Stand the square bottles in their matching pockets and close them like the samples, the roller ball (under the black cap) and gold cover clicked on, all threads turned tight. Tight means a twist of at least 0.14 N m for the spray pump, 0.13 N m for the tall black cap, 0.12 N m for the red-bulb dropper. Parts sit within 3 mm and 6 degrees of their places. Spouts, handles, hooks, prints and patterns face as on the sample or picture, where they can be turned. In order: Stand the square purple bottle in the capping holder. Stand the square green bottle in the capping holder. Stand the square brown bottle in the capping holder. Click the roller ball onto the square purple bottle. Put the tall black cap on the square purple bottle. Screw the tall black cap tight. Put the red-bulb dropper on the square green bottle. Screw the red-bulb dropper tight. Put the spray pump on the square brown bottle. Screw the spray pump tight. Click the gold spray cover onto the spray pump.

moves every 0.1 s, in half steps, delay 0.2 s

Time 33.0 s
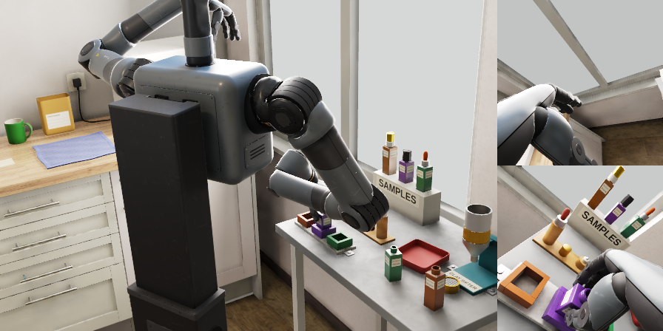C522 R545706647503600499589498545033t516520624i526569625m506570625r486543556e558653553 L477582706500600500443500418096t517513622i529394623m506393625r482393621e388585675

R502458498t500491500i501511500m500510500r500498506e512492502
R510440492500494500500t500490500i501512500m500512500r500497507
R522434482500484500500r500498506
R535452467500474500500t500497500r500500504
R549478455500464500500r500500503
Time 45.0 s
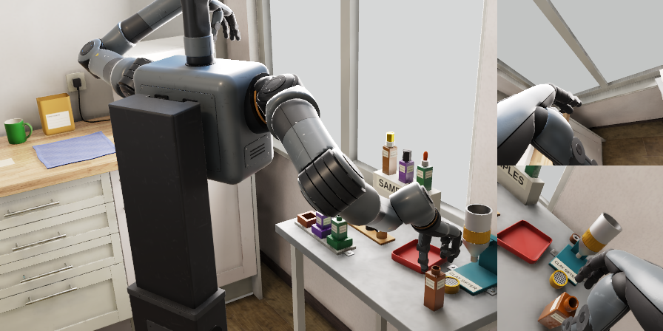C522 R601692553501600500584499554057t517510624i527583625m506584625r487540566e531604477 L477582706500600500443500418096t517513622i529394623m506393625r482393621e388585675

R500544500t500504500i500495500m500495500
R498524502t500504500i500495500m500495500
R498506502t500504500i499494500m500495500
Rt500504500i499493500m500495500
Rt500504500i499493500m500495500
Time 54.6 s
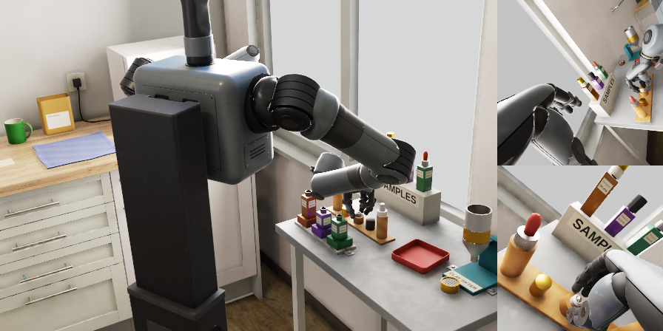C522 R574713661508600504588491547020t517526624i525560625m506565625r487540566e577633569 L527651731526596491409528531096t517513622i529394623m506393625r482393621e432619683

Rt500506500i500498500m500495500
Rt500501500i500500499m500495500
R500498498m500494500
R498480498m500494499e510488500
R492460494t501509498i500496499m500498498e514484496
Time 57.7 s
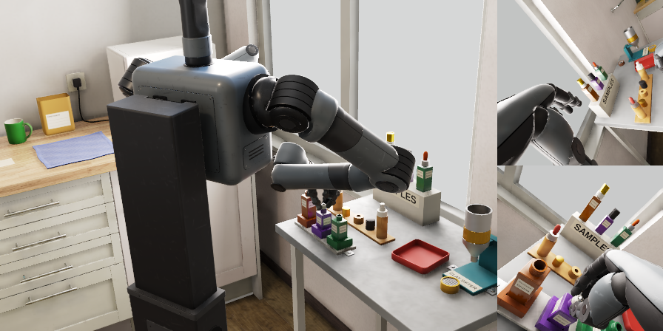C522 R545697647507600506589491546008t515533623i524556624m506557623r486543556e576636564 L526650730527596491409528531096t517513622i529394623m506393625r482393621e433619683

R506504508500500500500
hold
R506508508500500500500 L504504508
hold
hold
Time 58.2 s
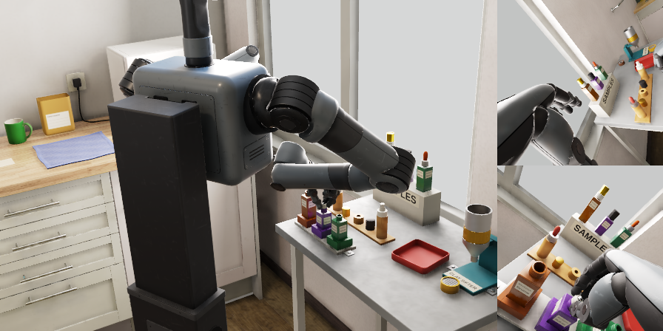C522 R545696648507600506589491546008t515533623i524557624m506558624r486543556e576636564 L527651731526596491409528531096t517513622i529394623m506393625r482393621e432619683

R502510500
R502508502
R502506500 L504504502
R502504498
R502502498
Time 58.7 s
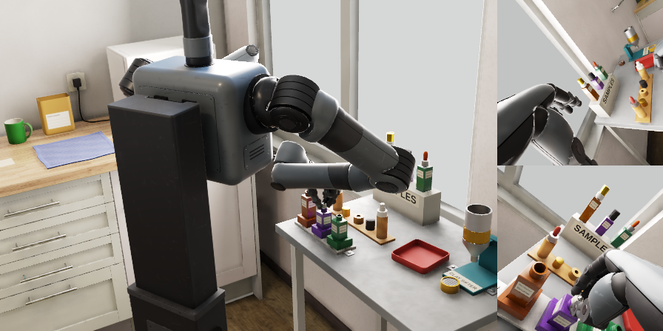C522 R545696648507600506589491546008t515533623i524557624m506558624r486543556e576636564 L527651731526596491409528531096t517513622i529394623m506393625r482393621e432619683

hold
R502500500
R500500498502500498500
R498498496504500498500 L500500502
R498496494504500498500
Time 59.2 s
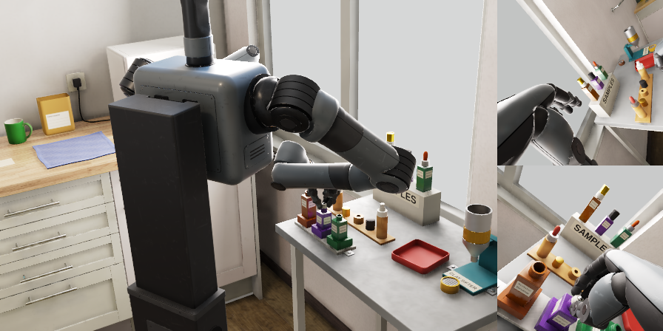C522 R545696647508600506589491546008t515533623i524557624m506558624r486543556e576636564 L527651731526596491409528531096t517513622i529394623m506393625r482393621e432619683

R498496494504500496500
R498496496504500498500
hold
hold
R500500500
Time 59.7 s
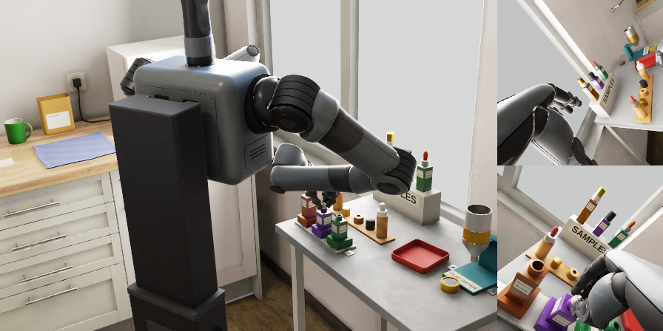C522 R545696646509599509588488545008t515533623i524557624m506558624r486543556e576636562 L527651731526596491409528531096t517513622i529394623m506393625r482393621e433619683

hold
R500502500
R500506500
hold
hold
hold
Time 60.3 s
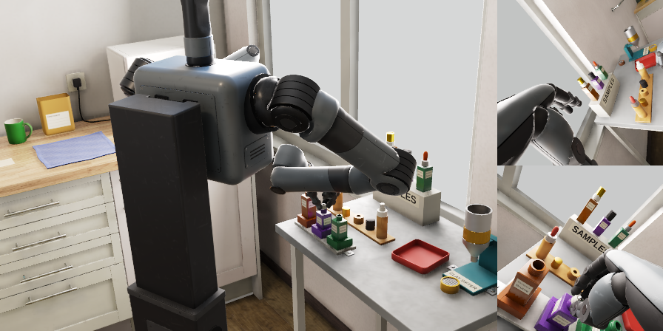C522 R545696646509599509588488545008t515533623i524557624m506558624r486543556e576636562 L527651731526596491409528531096t517513622i529394623m506393625r482393621e433619683

hold
hold
R502502498
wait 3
Rt502516495i499492497m500492496
R500500498t500501500i500499500m500499500
Rt500499500i500501500m500501500
Rt500499500i500501500m500501500
Rt500499499i500502499m500502499
R500496500t500498500i500502500m500502500
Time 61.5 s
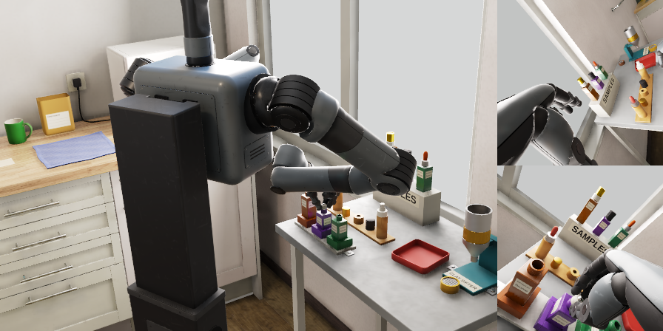C522 R545696646509599509588488545012t515531623i525559625m506560625r486543556e576636562 L527651731526596491409528531096t517513622i529394623m506393625r482393621e433619683

R502478500500498500500t501492500i501510500m500509500r500498504e510488502
R510460502500494500500t501487500i502516500m500514500r500497506e518476498
R532466503498482500500t501484500i502518500m500517500r500497507e532458481
R552480505496468502500t501489500r500499506
R564496507496460502500r500500504
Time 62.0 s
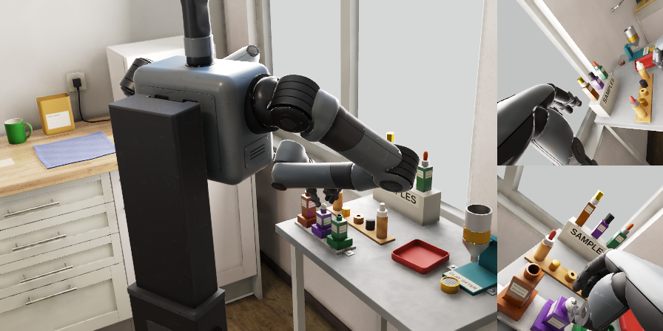C522 R547691646509599509587488549034t516521623i526572624m506572625r487541561e580631560 L527651731526596491409528531096t517513622i529394623m506393625r482393621e433619683

R568506509496458502500r500500503
R570514507496456502500
R568516507496456502500r500500501
R568522509496458502500 L498500500
R568532507496458502500e512464490
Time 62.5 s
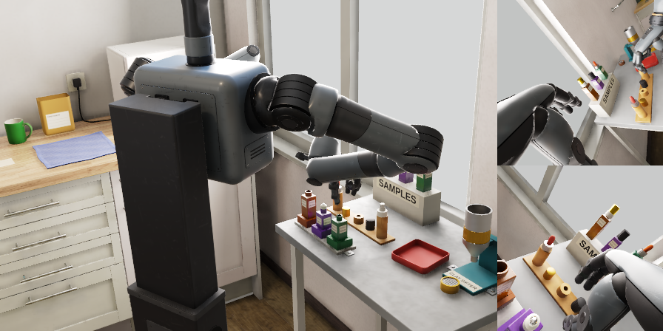C522 R566692648504600506559493581051t517513623i527580625m506580625r487540567e589615549 L527651731526596491409528531096t517513622i529394623m506393625r482393621e433619683

R564546507496462500500e508478502
R554556505496468500500
R532554503498480500500
R512544502500490500500
R502524500
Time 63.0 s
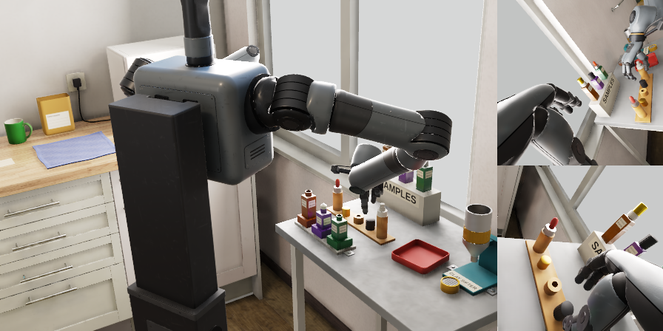C522 R581704650502600503532497595051t517513623i527580625m506581625r487540567e590612549 L527651731526596491409528531096t517513622i529394623m506393625r482393621e432619683

R500506500
hold
hold
R498516500t500503500i500497500m500497500
R496530500t500505500i500495500m500495500
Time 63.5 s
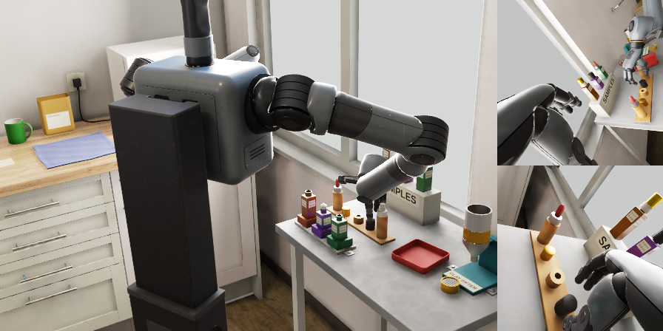C522 R581708650502600503529497596051t517513623i527580625m506580625r487540567e589614550 L527651731526596491409528531096t517513622i529394623m506393625r482393621e432619683

R498532500t500505500m500495500
R498526502t500504500i500495500m500495500
R500516500t500504500i500495500m500495500
Ri500495500m500495500
Rt500503500i500495500m500495500
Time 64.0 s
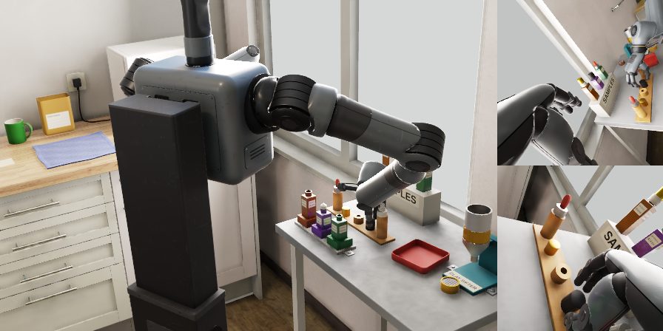C522 R581715650501600503529497596039t517518623i526574625m506574625r487540567e587619551 L527651731526596491409528531096t517513622i529394623m506393625r482393621e432619683

Rt500504500i500495500m500495500
Ri500495500m500495500
Rt500504500i500495500m500495500
Rt500504500i500495500m500495500
R498496500t500504500i500495500m500495500
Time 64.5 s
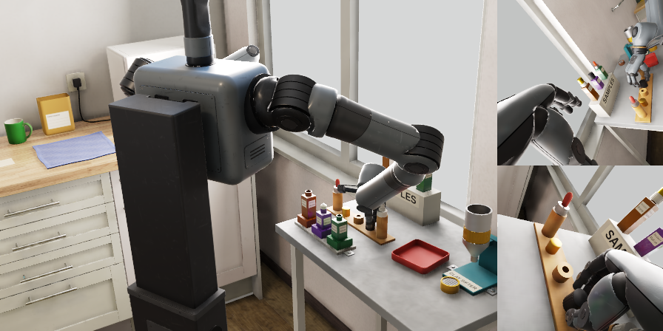C522 R581715650502600503529497596025t517524623i525566625m506566625r487540567e587619551 L527651731526596491409528531096t517513622i529394623m506393625r482393621e432619683

R498476500500494500500t500499500i500500499m500494500
R494456500500482500500t500504499i500497499m500498499
R484446498500450500500t501515496i499493498m500495497r500500498e526424512
R472446497500420500500t502525493i499489497m500491495r500500497
R470452497500408500500t503527492i499487496m500489495
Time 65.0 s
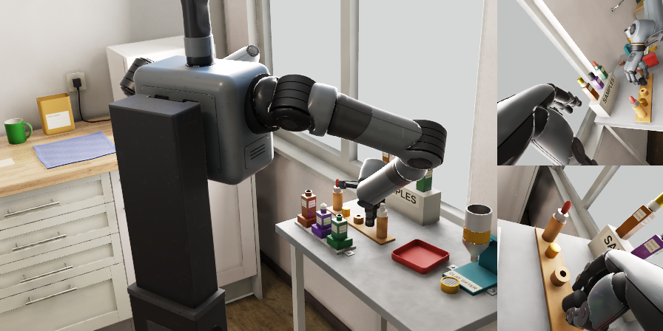C522 R580709650501600503519497598022t517524623i525563624m506561625r487540567e591610551 L527651731526596491409528531096t517513622i529394623m506393625r482393621e432619683

R472464499500408502500m500488495r500500497
R474470498500406502500i499486496r500500497e492408604
R472472497500398500500r500500497e480440600
R468476495498390500500i499486495r500500497e478478586
R466478495498388500500e477516568 Le498498500
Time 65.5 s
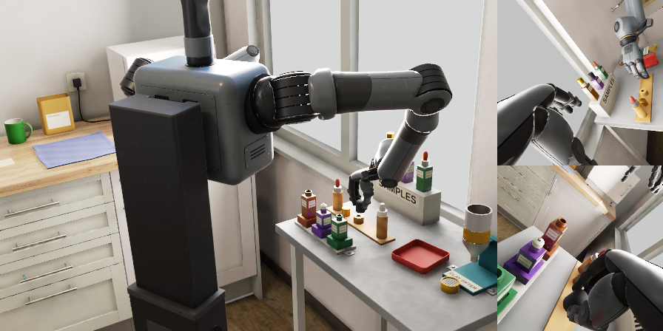C522 R571697650498600504430496571018t517527623i525563625m506561624r487540561e591586573 L527651731526596491409528531096t517513622i529394623m506393625r482393621e432619683

R468484493498388498500r500501497e473528565 Le496498500
R468486493498390498500e467528573
R464484497498390500500e457518579
R462486497496390498500r500501499e450512583
R462484497498388498500e445500577
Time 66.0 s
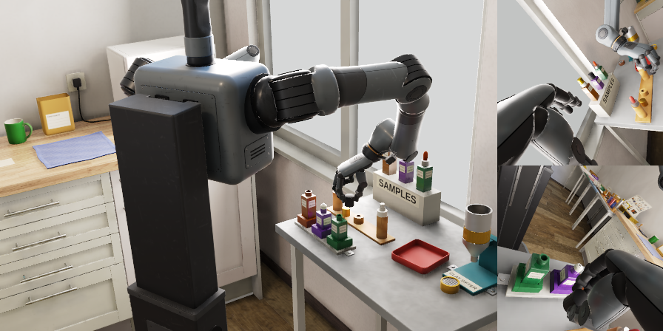C522 R563693648496600501401496486018t517527623i525562625m506561624r487541558e584590591 L527651731526596491409528531096t517513622i529394623m506393625r482393621e432618683

R464484497498388498500e441490573
R464486495498388498500e443486561
R462486497498390498500e449486553
R464488497500394498500e451472545
R466492497500400498500
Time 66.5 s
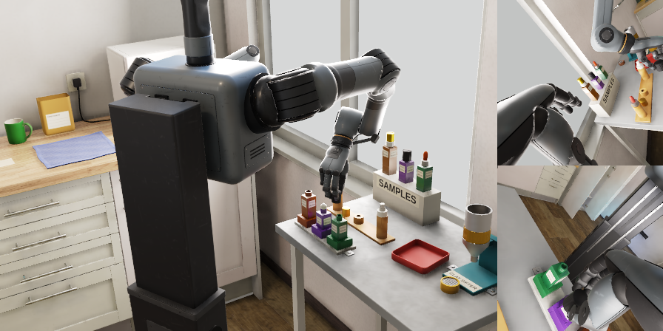C522 R552688647498600497472497404018t517527623i525562625m506561624r487542557e570587609 L527651731526596491409528531096t517513622i529394623m506393625r482393621e432619683

R472496499500416498500
R478504496498438498500
R488502498498462500500
hold
R500502500
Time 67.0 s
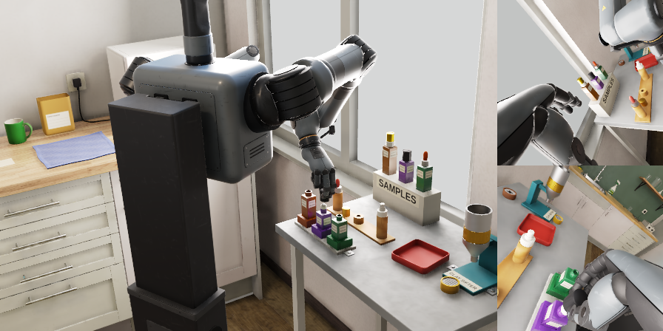C522 R546687647502600497537496407018t517527623i525562625m506561624r487542557e560581616 L527651731526596491409528531096t517513622i529394623m506393625r482393621e432618683

hold
hold
R498508498502500498500
R498520498504500498500
R500526498504500498500
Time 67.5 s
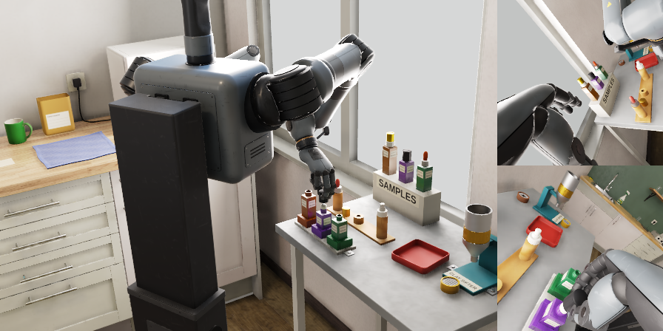C522 R545688647502600497540496409018t517527623i525562625m506561624r487542557e560581616 L527651731526596491409528531096t517513622i529394623m506393625r482393621e432618683

R502524498
R500516498500504500500
R500508500500512500500
R500504500500520500500
R500504500500526500500
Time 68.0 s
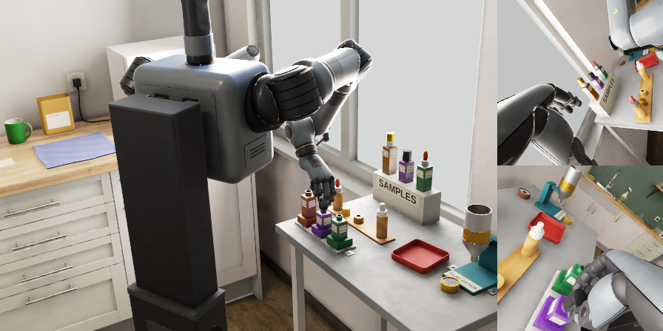C522 R546694646503600498536497407018t517527623i525562625m506561624r487542557e560585616 L527651731526596491409528531096t517513622i529394623m506393625r482393621e432618683

R500506500500530500500
R500506500500532500500
R500506500500534500500
R500504500502534500500
R500506500502532500500
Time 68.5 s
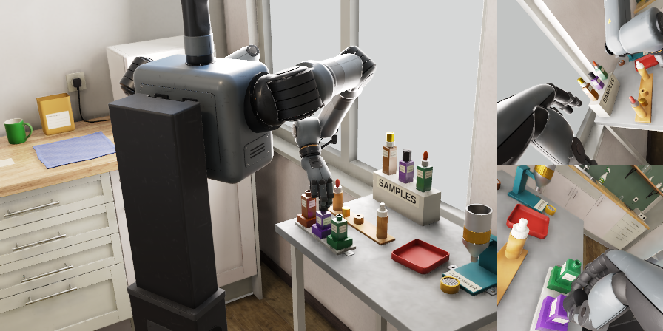C522 R545695646502600497512497401018t517527623i525562625m506561624r487542557e562590614 L527651731526596491409528531096t517513622i529394623m506393625r482393621e432618683

R500508500500526500500
R500508500500516502500
hold
R500508500500500500500
hold
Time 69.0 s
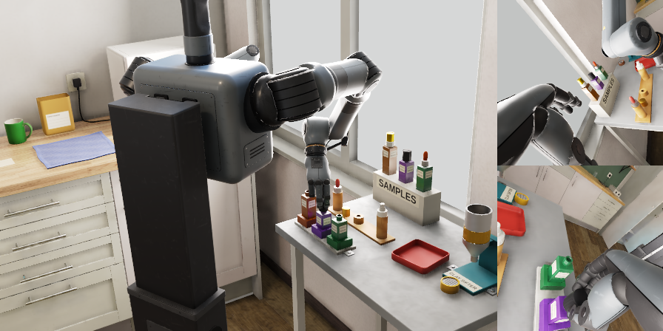C522 R545695646501600498489498401018t517527623i525562624m506561624r487542557e565592612 L527651731526596491409528531096t517513622i529394623m506393625r482393621e432618683

R500508500500502500500i499486495m500490496r500501499
R500506500500522500500
R500504500500546500500
R500504502500572500500e532512473
R500506500500592500500
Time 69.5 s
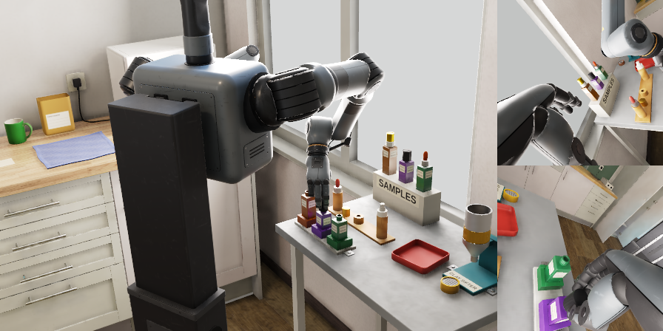C522 R545695646502600497472498404018t517527623i525562624m506561624r486543556e567593610 L527651731526596491409528531096t517513622i529394623m506393625r482393621e432618683

R502504500500604500500
R502506500500610502500
R502506500500614502500
R502506500500616500500e556488413
R502506500500616500500
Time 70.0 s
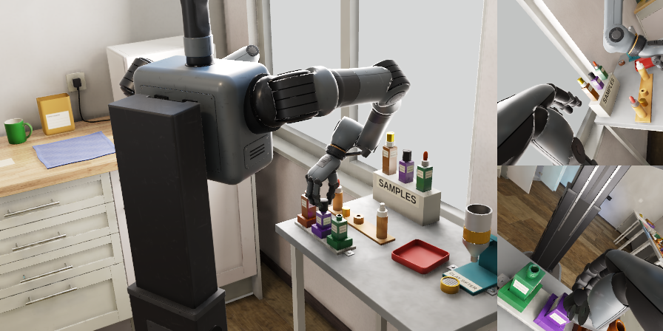C522 R545695646499600497405498469018t517527623i525562624m506561624r486543556e582594594 L527651731527596491409528531096t517513622i529394623m506393625r482393621e432619683

R502506500502616500500
R502506500502616500500
R502506500500616500500
R502504500500614500500
R500504500500616500500
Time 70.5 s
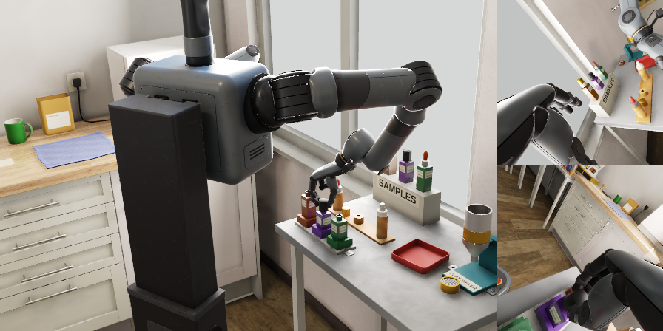C522 R545695647497600499428498569018t517527623i525562624m506561624r486543556e592590572 L527651731526596491409528531096t517513622i529394623m506393625r482393621e432619683

R500504500500616500500
R502504498500614500500
R502506498500608498500
R500504498500602498500e485548540
R500504496500582498500
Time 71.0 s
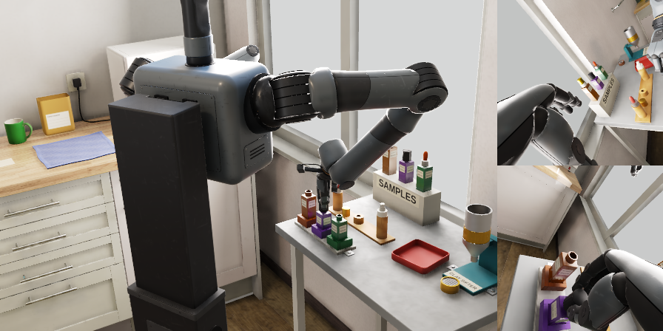C522 R546695647497600503526498597018t517527623i525562624m506561624r486543556e592593571 L527651731526596491409528531096t517513622i529394623m506393625r482393621e432619683

R500504498498560498500
R500504498498534498500
hold
R500504498
hold
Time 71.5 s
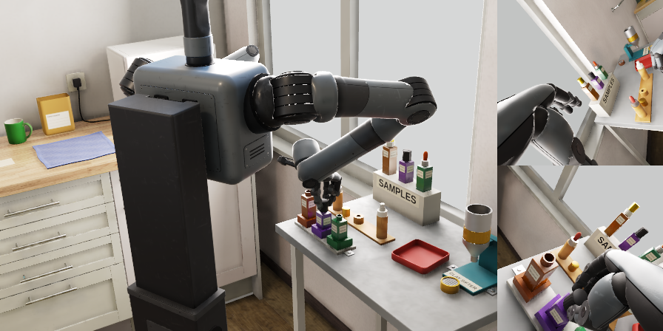C522 R546695647500600503567498574018t517527623i525562624m506561624r486543556e589600577 L527651731526596491409528531096t517513622i529394623m506393625r482393621e432619683

Rt502519494i499489496m500493497
R500502500t501507499i500496499m500497499
Rt500499500i500501500m500501500
R500502498500500500500t500499500i500501500m500501500
R500502498500498500500t500499500i500502500m500502500
R500500498500488500500t500498500i500502500m500502500
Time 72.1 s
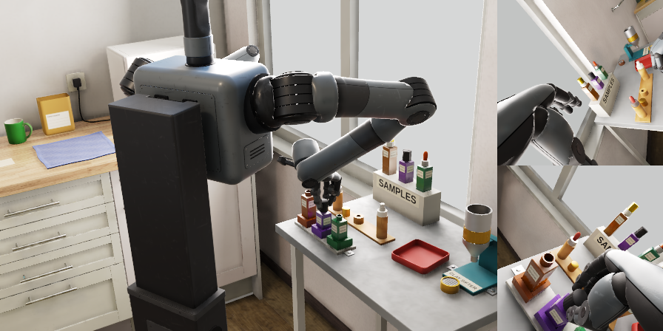C522 R546695647500600503567498574022t517525624i525564625m506563625r486543556e589600577 L527651731526596491409528531096t517513622i529394623m506393625r482393621e432619683

R500500500500476500500t500495500i501506500m500508500r500499502
R498500500500456498500t500494500i501509500m500510500r500499505e510472484
R498498500500434498500t500497500i501507500m500508500r500497506
R500496500502412498500i500503500r500498506e513454468
R500498500502394500500t500501500r500499505
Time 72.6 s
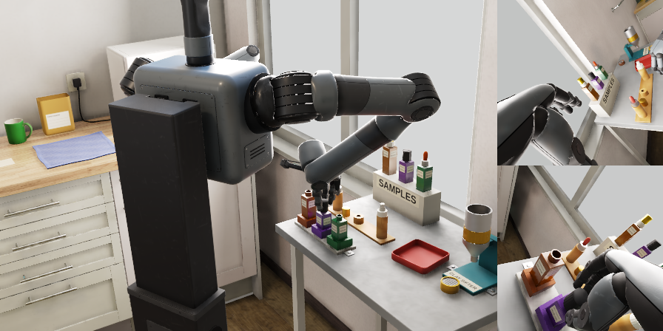C522 R545695647500600503540498592036t517520624i526573625m506572625r487541561e591595574 L527651731526596491409528531096t517513622i529394623m506393625r482393621e432619683

R500498498500386500500r500500504
R500498498500386500500
R500498498502388500500
R500498498502386500500
R500498500500386500500
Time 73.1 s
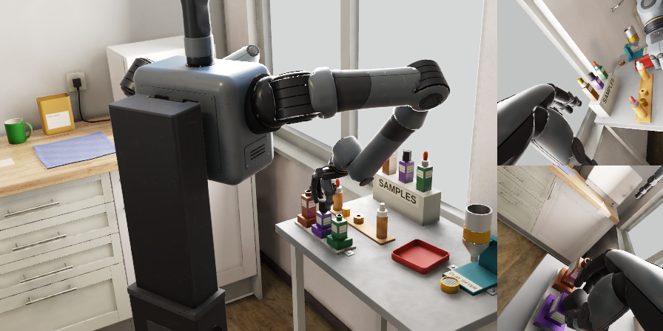C522 R545695646499600503442497581036t517520624i526573625m506573625r487540566e592589569 L527651731526596491409528531096t517513622i529394623m506393625r482393621e432619683

R500498502500386502500
R500498502500386502500
R498498502500388500500
R498498502498398500500
R498500502498408500500
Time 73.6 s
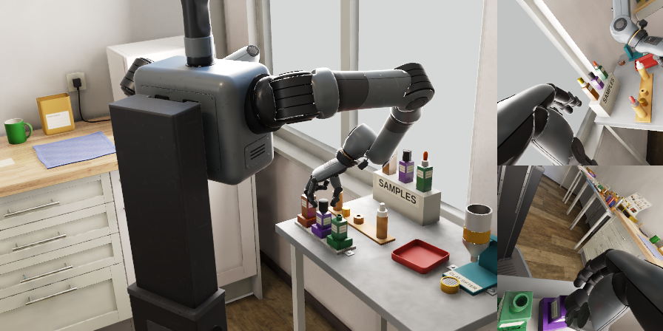C522 R546695646497600501401497488036t517520624i526573625m506573625r487540566e586594587 L527651731526596491409528531096t517513622i529394623m506393625r482393621e432619683

R498500502500426498500
R498498500500448498500
R498498500500472500500
hold
hold
